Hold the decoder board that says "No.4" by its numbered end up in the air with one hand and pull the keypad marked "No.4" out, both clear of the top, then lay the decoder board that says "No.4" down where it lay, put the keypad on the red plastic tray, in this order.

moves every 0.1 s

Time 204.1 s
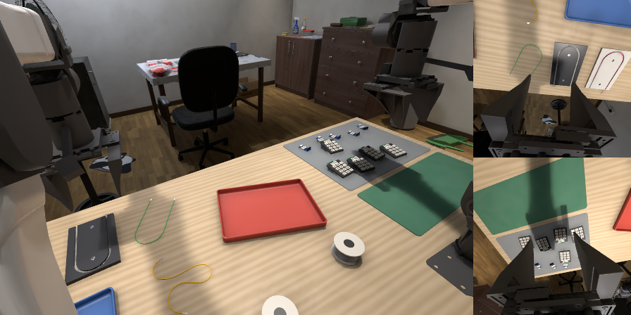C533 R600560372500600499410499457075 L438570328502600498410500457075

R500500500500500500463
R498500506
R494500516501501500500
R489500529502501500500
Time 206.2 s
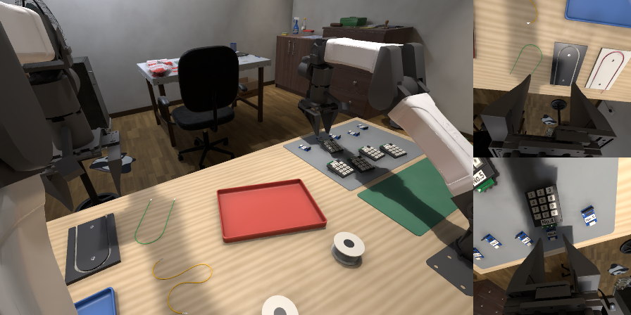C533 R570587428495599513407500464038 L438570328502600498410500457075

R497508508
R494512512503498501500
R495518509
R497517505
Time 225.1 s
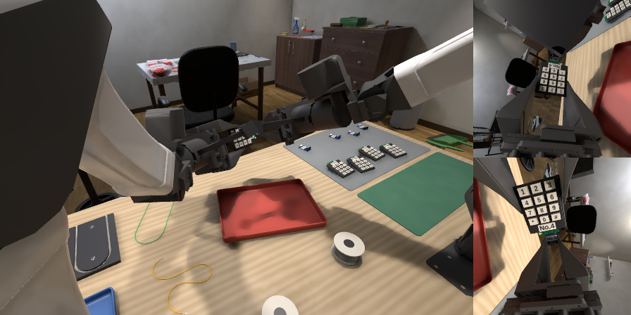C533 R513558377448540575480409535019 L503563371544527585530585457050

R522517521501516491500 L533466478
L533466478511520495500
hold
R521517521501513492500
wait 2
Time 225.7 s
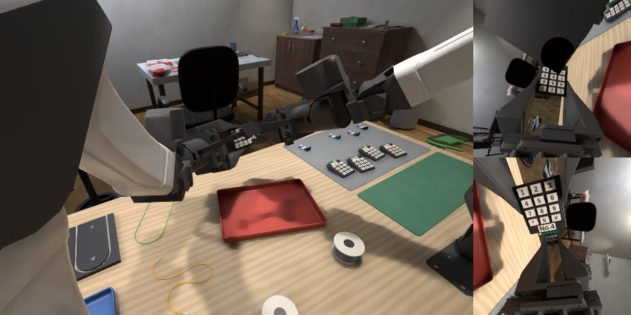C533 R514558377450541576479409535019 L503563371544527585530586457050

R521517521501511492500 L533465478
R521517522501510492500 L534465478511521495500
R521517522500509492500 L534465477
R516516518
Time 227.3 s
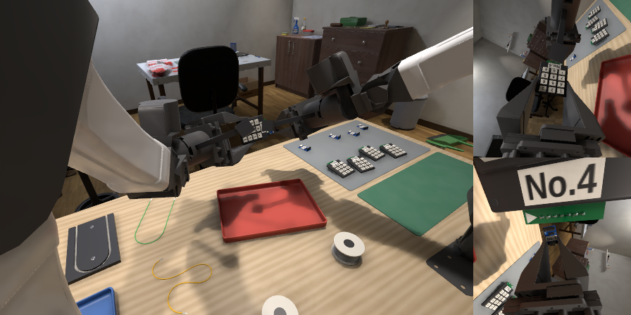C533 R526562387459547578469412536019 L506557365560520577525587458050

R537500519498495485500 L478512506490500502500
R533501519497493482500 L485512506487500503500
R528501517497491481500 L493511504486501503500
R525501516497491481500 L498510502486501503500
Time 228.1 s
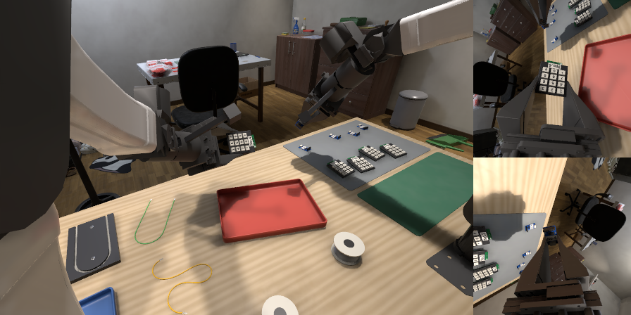C533 R546564399470570565425441529019 L502566366558550564519568429050

R520504513493488483500 L508508496486502504500
R519504514493487483500 L509508494486502504500
R519504514492486484500 L509508493486502505500
R519505513492486485500 L509508492486502505500
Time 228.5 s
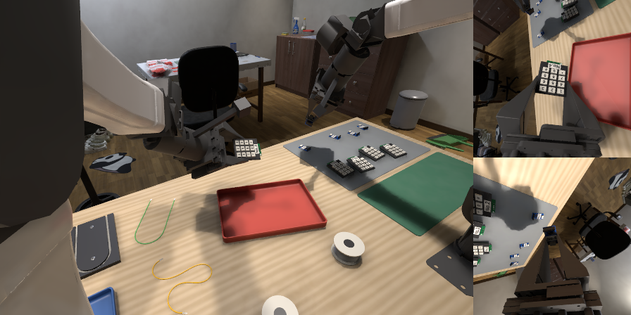C533 R552566404476580555411459521019 L504569364557563553515556418050

R519506513492486485500 L509508491486502505500
R519507514491485486500 L509508490486502505500
R519508514490484487500 L509508490486502505500
R519509514490484487500 L508508490486503505500
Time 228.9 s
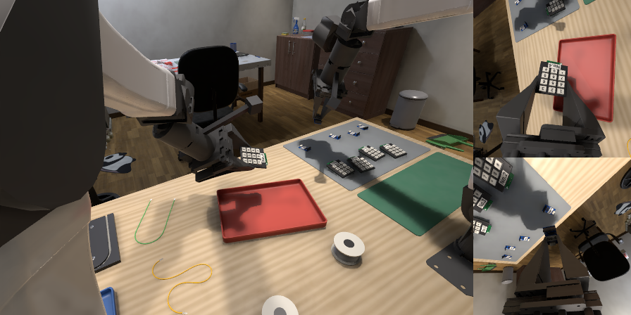C533 R559568410482590541402479504019 L508572360553576537509538408050

R518511514490484488500 L508508489486503505500
R517513515490483489500 L508508488486503505500
R518517517490483490500 L508508488487503506500
R518521519489482490500 L507509488487503506500
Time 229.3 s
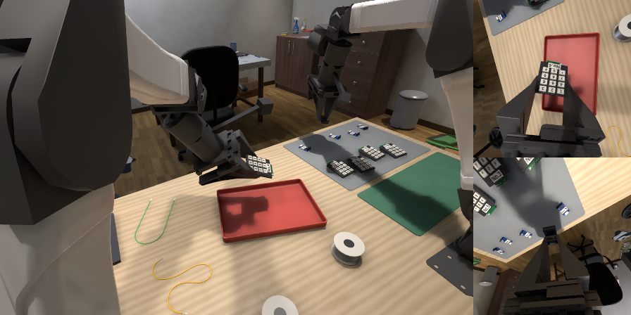C533 R566573416488595527402493484019 L511575355549585521504522402050

R517528520489483491500 L507510487487503506500
R516533520489483492500 L507510488487503506500
R513537517490486493500 L507509489488503505500
R508535514491490494500 L505508492490503504500
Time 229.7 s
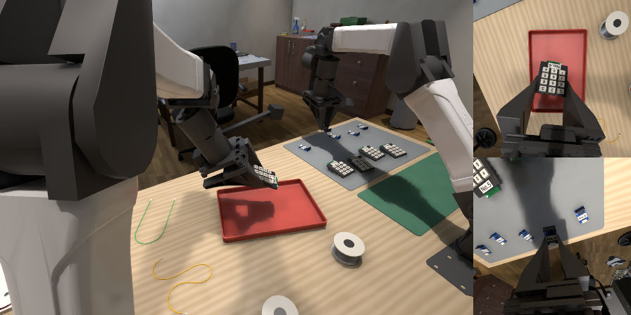C533 R570585424494599515406499465019 L513579351543590505499505400050

R504528508493495496500 L504507494492502503500
R503520503 L503505496494501503500
R502511499
R502502500499500499500
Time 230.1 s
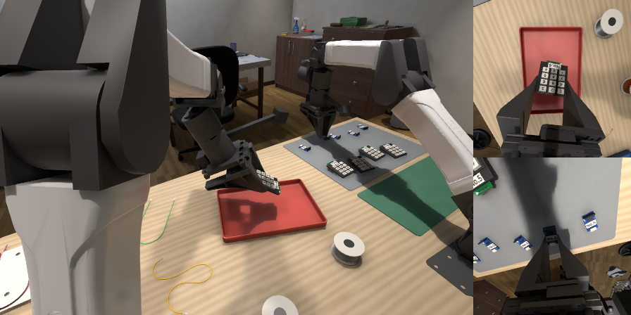C533 R571592425496599510408500462019 L514581349541591498498499400050

hold
R501499502
hold
hold
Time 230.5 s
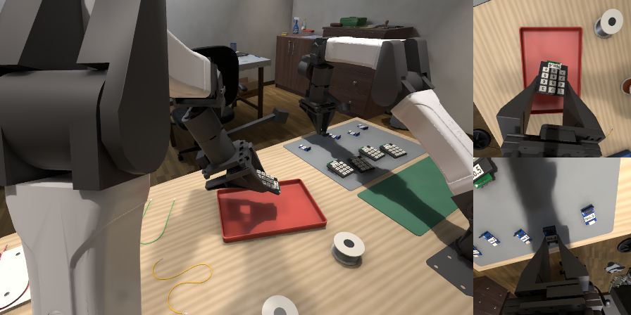C533 R571591426496599510408500462019 L514580349541591498498499400050

R502506503499500499500
R501511505498500499500
R501515505
R501516504498500499500
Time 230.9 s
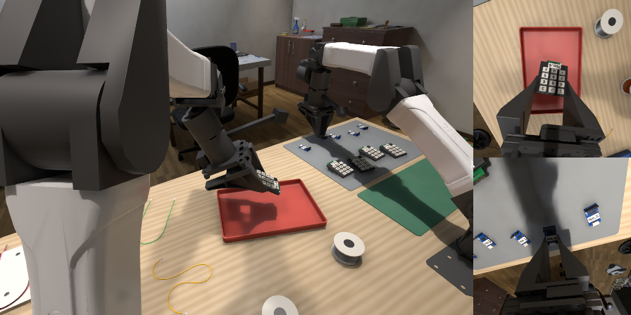C533 R571595427497600509408500462019 L514580349541591498498499400050

R501511503
R501506503
hold
hold
R502505500500500499509 L501501501500500500509
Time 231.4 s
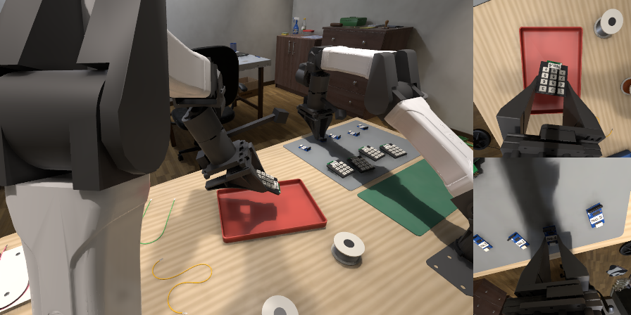C533 R570597428497600508408500462019 L514580349541591498498499400050

R502508500
R503508499499500500509
R503504499499500500515 L501501501500500500509
hold
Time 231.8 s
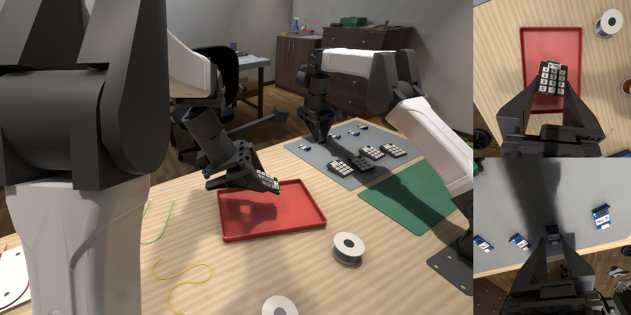C533 R572598428498600509408501462035 L514580349541591498498499400051

R497502497 L501502500499500500509
R497500498 L501509499
R498497498500500501500 L502518498498499500500
R498489498 L502527497497498499500
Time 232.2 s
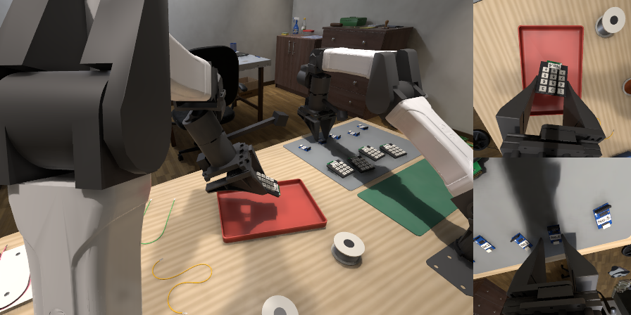C533 R572598428498600508407501462034 L514583349541591497498498400051

R497482497501500501500 L502531496
R499474495502500502500 L503527496498499499500
R499467494503500502540 L501521497
R499463491504500502500 L496519496498500501500
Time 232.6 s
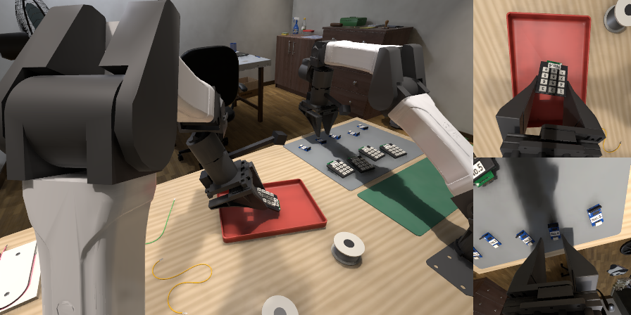C533 R572591426497599510408501462041 L514593348541591496500496400051

R503466488503500502500 L493521494497500502500
R505469484503500502500 L491522493496500502509
R503472482 L491524493
R504475482503500501500 L494521493496501502500
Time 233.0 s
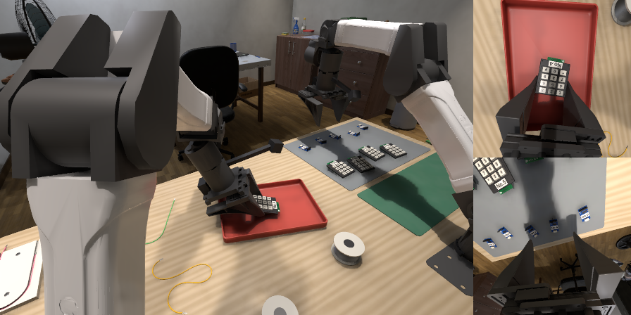C533 R573580420496599512408501462074 L512597348541591496501495400051

R505479485504500502500 L496514494497501502500
R505485487504500502500 L498506497498500501500
R502489489 L500503498499501500500
R501494494 L499502499500500499500
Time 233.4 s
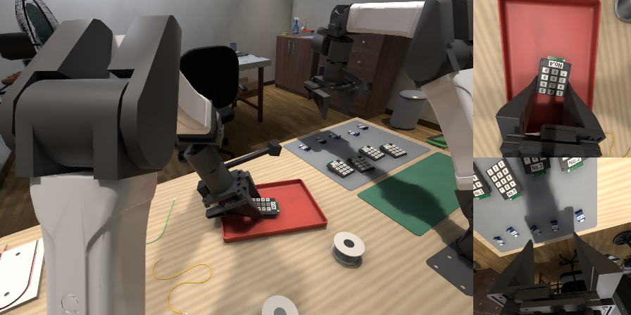C533 R575573415495599515408501462074 L512598348541591496500495400051

R501498497
hold
hold
L500500499500500500510
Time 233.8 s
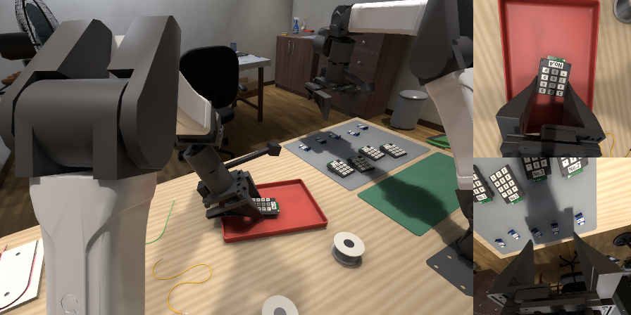C533 R575572415494598516407501462074 L512598348542591496500495400051

L501498499500500500513
L500498500
L499497500
L499494501
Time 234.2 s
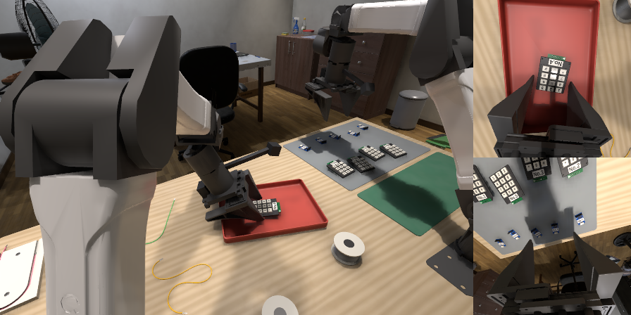C533 R575573415494598516407501462074 L512598348542591495500495400064

L500489501
L498477501
L495465498501500500511
L489456493
